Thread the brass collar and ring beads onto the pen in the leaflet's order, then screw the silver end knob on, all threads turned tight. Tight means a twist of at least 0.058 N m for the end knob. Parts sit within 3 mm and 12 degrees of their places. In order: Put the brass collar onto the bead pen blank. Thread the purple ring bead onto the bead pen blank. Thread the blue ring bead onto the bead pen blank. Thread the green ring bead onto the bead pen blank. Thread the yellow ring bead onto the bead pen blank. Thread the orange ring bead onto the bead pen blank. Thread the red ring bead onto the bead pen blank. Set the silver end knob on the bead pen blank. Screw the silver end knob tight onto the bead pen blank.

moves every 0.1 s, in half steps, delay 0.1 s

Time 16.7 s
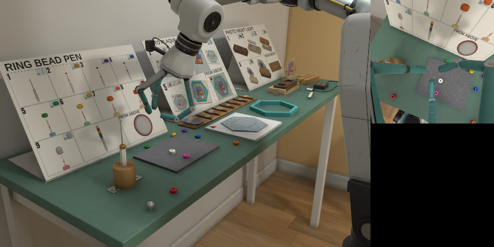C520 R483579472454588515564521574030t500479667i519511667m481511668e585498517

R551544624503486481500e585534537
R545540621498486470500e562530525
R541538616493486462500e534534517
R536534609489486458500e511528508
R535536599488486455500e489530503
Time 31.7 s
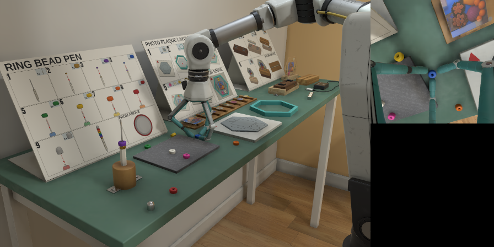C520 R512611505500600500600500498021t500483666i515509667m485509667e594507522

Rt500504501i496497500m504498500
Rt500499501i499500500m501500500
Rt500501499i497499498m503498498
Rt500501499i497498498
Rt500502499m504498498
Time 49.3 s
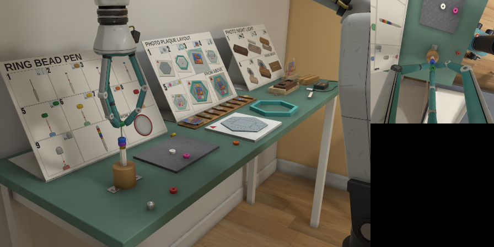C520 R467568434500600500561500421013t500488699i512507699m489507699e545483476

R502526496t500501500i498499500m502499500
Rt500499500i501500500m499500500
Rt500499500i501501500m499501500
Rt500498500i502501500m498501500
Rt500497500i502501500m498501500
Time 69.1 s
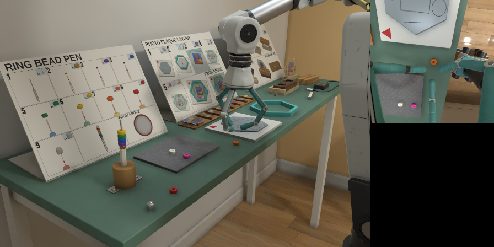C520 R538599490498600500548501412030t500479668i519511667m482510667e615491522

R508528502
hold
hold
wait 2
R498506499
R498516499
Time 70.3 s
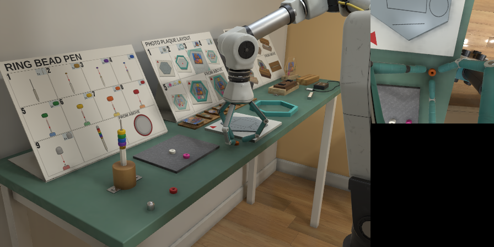C520 R539609492501600500548500412030t500479668i519511667m482510667e613500525

R499508497
hold
Rt500501501i498499500m502499500
Rt500504501i496498500m504498500
hold
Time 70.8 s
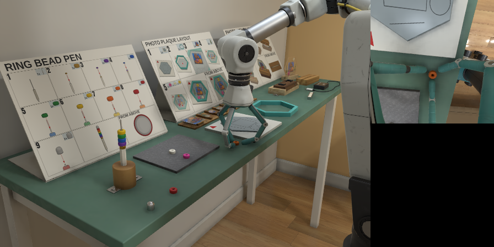C520 R539611492500600500548500412029t500480666i518510667m482510667e613501525

Rt500504501i496498500m504498500
Rt500503501i496498500m504498500
Rt500503501i496498500m504498500
Rt500503501i496498500m504498500
Rt500503501i500500501m500500501
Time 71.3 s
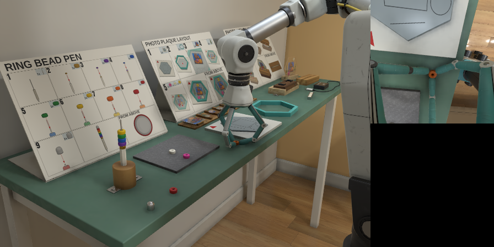C520 R539611492500600500548500412014t500487666i512507667m488507667e613501525

Rt500500501i498499499m502499499
Rt500501499i496498498m504498498
hold
hold
Rm503499499
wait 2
R501492494
R496478491
R478458479i497499499
R457438463e467466489
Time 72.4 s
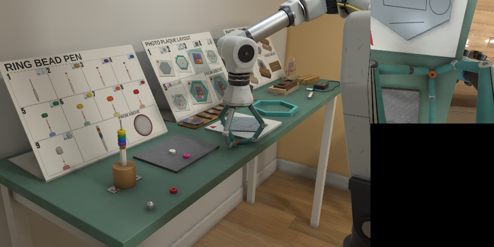C520 R539610492500600500548500412014t500487666i512506667m488506667e613500525

R434422446e442456482
R419412435e425454475
R411406429e417452468
R409404425
R407404424
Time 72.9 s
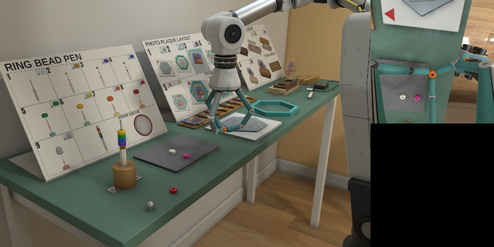C520 R527595482500600500548500412014t500487666i512507667m488506667e600492520

R407406424
R406410421
R403414419
R398424416
R392432414e404472429
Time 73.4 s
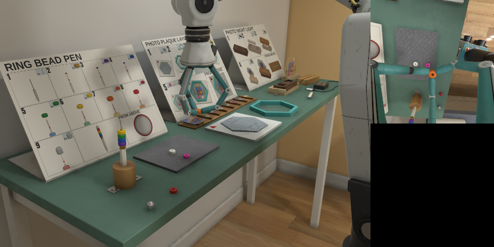C520 R508577467501600500548500412014t500487666i512507667m488506667e582484510

R390444410
R389452407
R385464405
R385474405
R393484412
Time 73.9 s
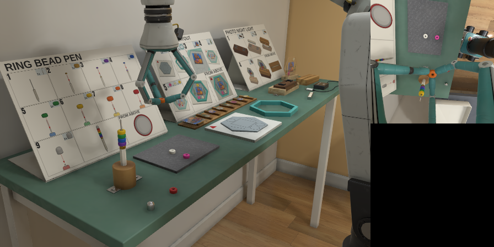C520 R486566450501600500548499412014t500487666i512507667m488506667e561480494

R406490421
R428496440i497498498
R451498457
R472498476
R489498487
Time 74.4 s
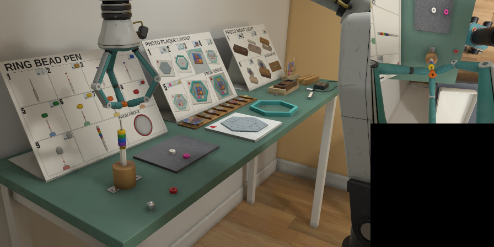C520 R468564435501600500548499412014t500487666i512506667m488506667e546483478

Ri497499499
R500498496501500503500
R501498498
hold
Rm503498498
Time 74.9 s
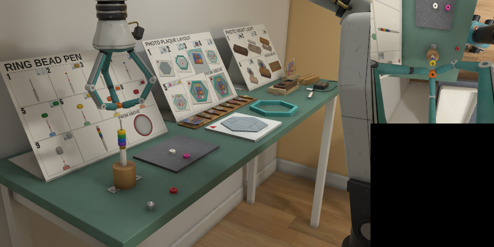C520 R466564434500600500548500412014t500487666i512506667m488506667e545483476

hold
hold
R501500498m503499499
hold
hold
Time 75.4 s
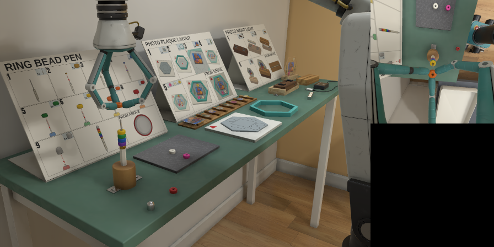C520 R467564434500600500548500412014t500487666i512506667m488506667e545483476

R503510499
R503522499
R503534499
R503540499
R502542496
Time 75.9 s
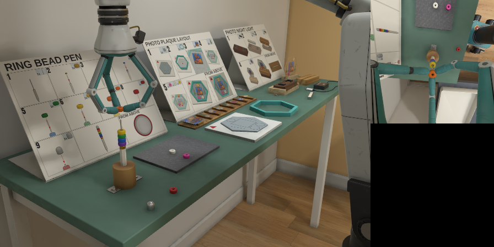C520 R467568434500600500548500412014t500487666i512506667m488506667e545486477

R502540496
R502538496
R502534496m502499499
R502524496t500501500i499500500m501500500
Rt500499500i501500500m499500500
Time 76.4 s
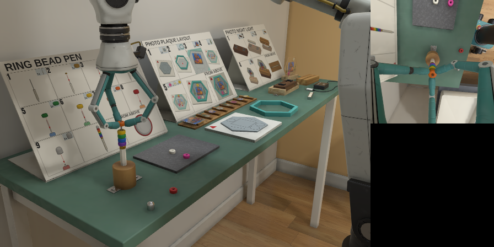C520 R467575434500600500548500412014t500487666i512506667m488506667e544488478

Rt500498500i501501500m499501500
Rt500497500i502501500m498501500
Rt500497500i502501500m498501500
Rt500495500i505503500m495503500
Rt500496501i505503500m495503500
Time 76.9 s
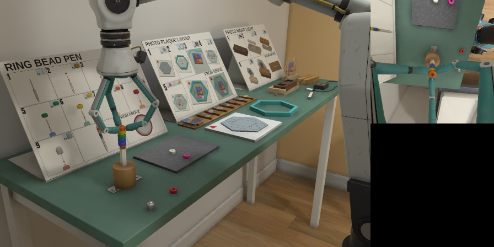C520 R467577434500600500548500412019t500484666i514508667m486507667e544489478

Rt500497501
Rt500498501
Rm500501500
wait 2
R499486497
R501474498
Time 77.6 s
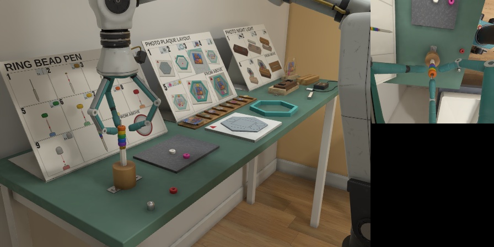C520 R467577434500600500548500412030t500478667i519511668m482511667e544489478

R509454496499500502500
R523450492500500504500
R548486483501500514500
R575536475500500521500
R593576467499500518500e547484551
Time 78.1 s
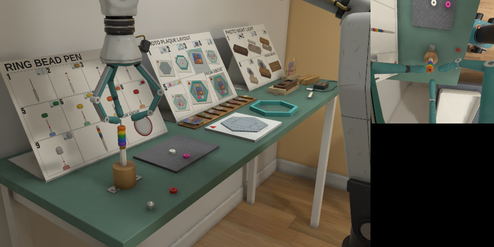C520 R470571433497600500548502412030t500478667i519511668m482511667e547485480

R599594465
R595600463498500495500
R588602464498500483500
R571600471500500479500
R551594478501500482500
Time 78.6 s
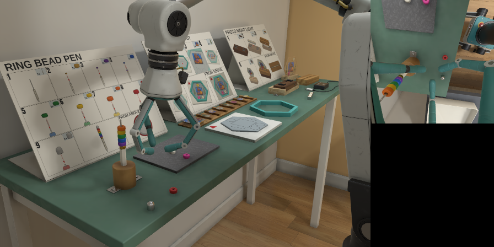C520 R488589427492600500548504412030t500478667i519511668m482511667e552484487

R531574485
R516554491
R507530495
hold
hold
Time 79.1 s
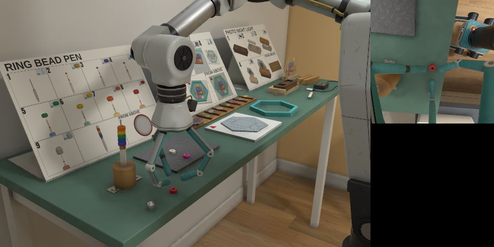C520 R495603425500600500548500412030t500478667i519511668m482511667e547492486

hold
hold
R501508498
R501518498
R501528498
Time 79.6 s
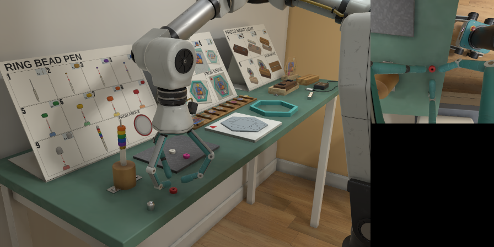C520 R496604425500600500548500412030t500478667i519511668m482511667e547492486

R499532497
R499530497
R501526498
R501518498
hold
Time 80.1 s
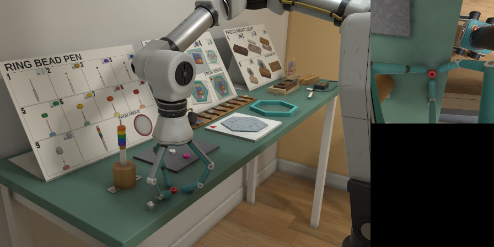C520 R496610425500600500548500412030t500479667i519511668m482511667e546496485

hold
Rt500502501i498499500m502499500
Rt500504501i496498500m504497500
hold
Rt500504501i496498500m504498500
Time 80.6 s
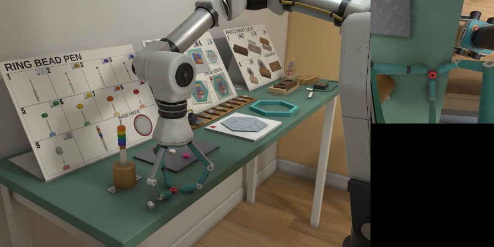C520 R495611425500600500548500412024t500482666i516509667m484509667e546496485

Rt500503501i496498500m504498500
Rt500503501
Rt500503502i496498501m504498501
Rt500498502i500500501m500500501
Rt500501500i498499499m502499499
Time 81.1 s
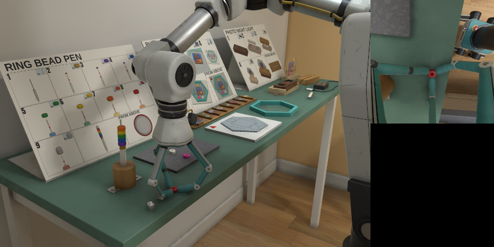C520 R495610425500600500548500412015t500486667i512507667m489507668e546496485

Rt500501499i497498498m503498498
Rt500503499i496498498m504498498
Rt500502500
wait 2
R500494496
R499482497500498500500
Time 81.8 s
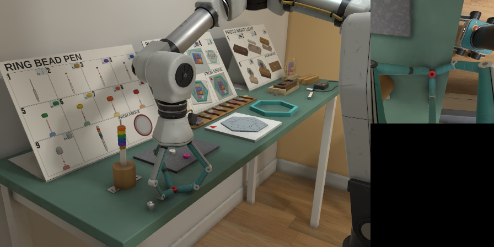C520 R495611425500600500548500412014t500486666i511507667m489506667e546496485

R491458500500492500500
R482434504500482500500
R471410507500472500500t500503499
R461392508500464500500
R455380512500462500500
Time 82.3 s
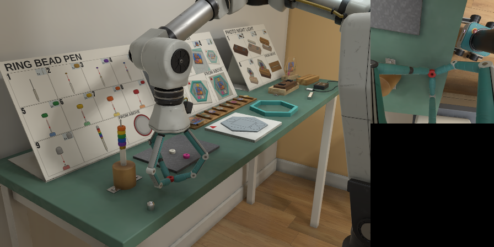C520 R493602426500600500555500416014t500486667i511507667m489506667e547493486

R452376512501460498500
R448376515501460498500
R443380517500460500500
R436392517500458500500
R430406519500456500500
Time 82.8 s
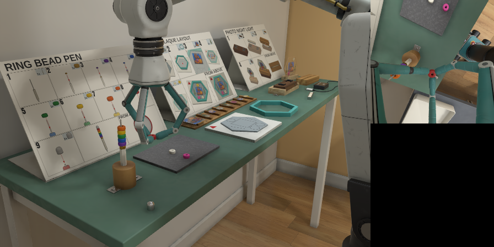C520 R482576429500600500577500437013t500486667i511507667m489507667e549486484

R436432517500456500500
R444456515500456500500
R455476512502460501500
R463486509502466501500
R474494506502474501500
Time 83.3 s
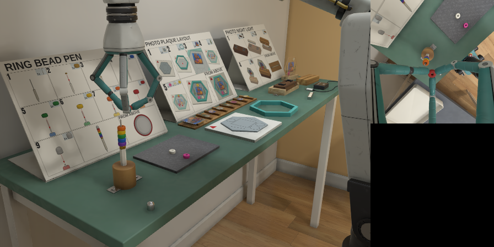C520 R471565433500600499592499460013t500486667i511507667m489507667e546487480

R482496504502482501500
R490498501t500503498i498498499m502497499
hold
hold
hold
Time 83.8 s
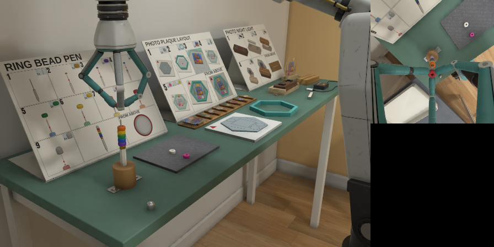C520 R467564434500600500596500472013t500487666i511507667m489506667e544488478

hold
hold
R500500496
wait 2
R501508498
R501516498
R503530499
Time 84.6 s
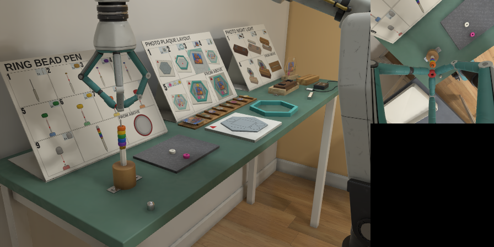C520 R467565434500600500596500472013t500487666i511507667m489506667e544488478

R502536501
R502536501
R501532498
R500528496e496514503
R501524494t500502499i498498499m503499499e499508502
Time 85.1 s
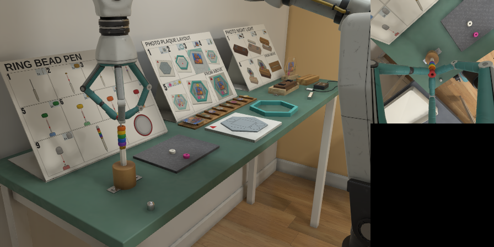C520 R467572434500600500596500472013t500487666i511507667m489506667e544491479

Rt500501500i499499500m501500500
R502508496t500499500i501500500m499500500
Ri501501500m498500500
Rt500498500i502501500m498501500
Rt500497500i502501500m498501500
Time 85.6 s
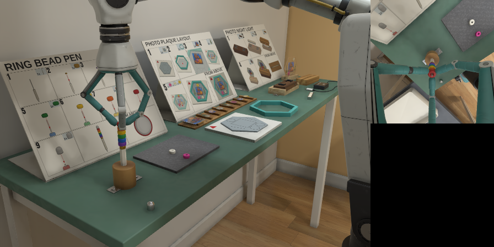C520 R467575434500600500596500472016t500485667i513507667m487507668e543492479

Rt500494500i505503500m494503500
Ri505503500m495503500
Rt500497501
Rt500499501
hold
hold
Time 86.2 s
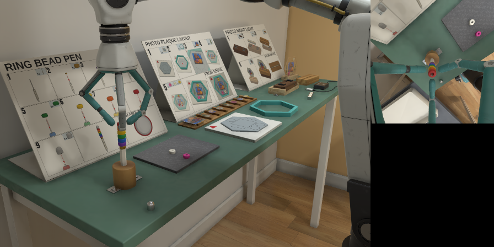C520 R467575434500600500596500472030t500479668i518511668m482510668e543492479

R501488498
R502478496500498500500
R504462493499496502500
R507458488499490502500
R512470482500478504500
R516490475500468509500
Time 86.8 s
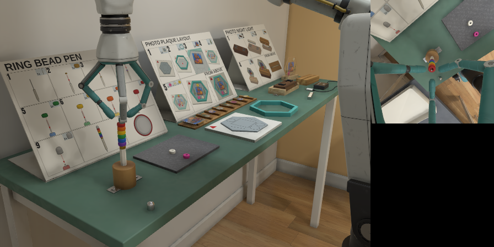C520 R468569433499600500597501475030t500479668i518511668m482510668e544490479

R521512470500460512500
R525524468501458514500
R525532466504456514500
R525534463504454514500
R523536462503454511500
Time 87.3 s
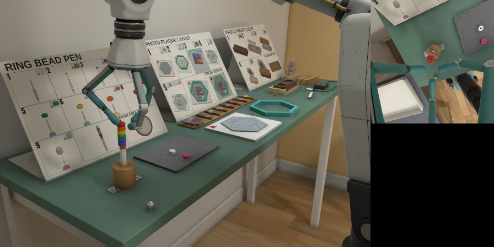C520 R471573427491600500600509502030t500479668i518511668m482510668e547489483

R523536462505454507500
R525536463504454505500
R524536461505454503500
R523536462505452498500
R523536462506452497500
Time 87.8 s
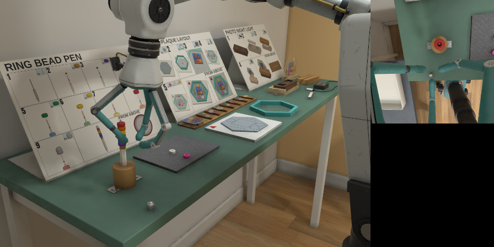C520 R476580420486599499593513534030t500479668i518511668m482510668e547492484

R520536463507454492500
R520536463506454489500
R520536463504454489500
R519536465505456487500
R516538467502456488500
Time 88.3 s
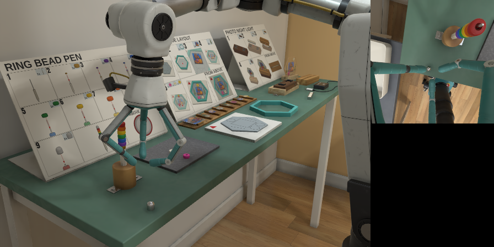C520 R481588413492600499577506563030t500479668i518511668m482510668e543497481

R514538471502458488500
R512548474501466489500
R512552479501476494500
R509550484e488526489
R506542489
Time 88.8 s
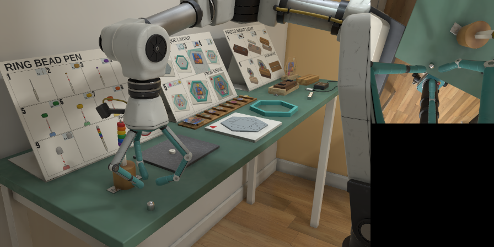C520 R484597409500600500560500580030t500479668i518511668m482510668e538504477

R504526493
hold
R501504498
hold
hold
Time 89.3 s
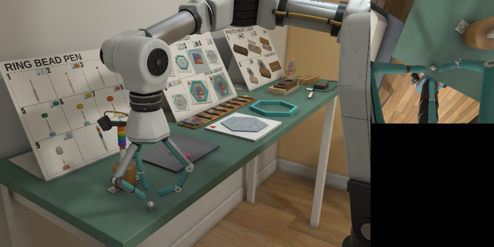C520 R484602408500600500559500581030t500479668i518511668m482510668e537506476

hold
hold
hold
R500498500
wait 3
R503506499
R503512499
R503522499
R503528499
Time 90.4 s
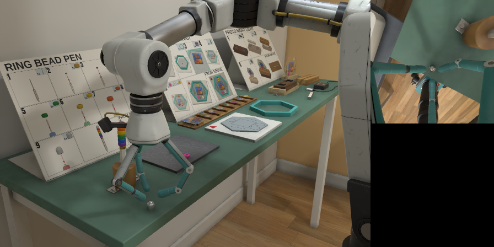C520 R484603408500600500559500581030t500479668i518511668m482510668e537507476

R503532499
R503534499
R501530498
R501524498
R501514498
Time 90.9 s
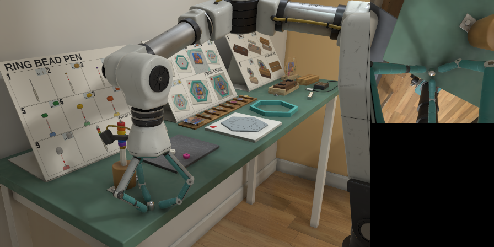C520 R484609408500600500559500581030t500479668i518511668m482510668e537510476

hold
Rt500499500
Rt500502501i498499500m503499500
Rt500504501i496497500m505498500
hold
Rt500505500i496498500m504497500
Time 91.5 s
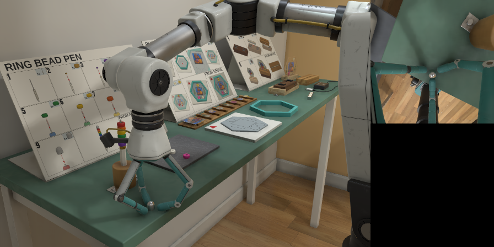C520 R484610408500600500559501581023t500482667i516509668m485509668e536511476

Rt500505500i495498500m504497500
Ri495498500m504497500
Rt500504501i496497500m504498500
R501502498t500500501i499499499m501500499
Rt500502498i497498497m504498497
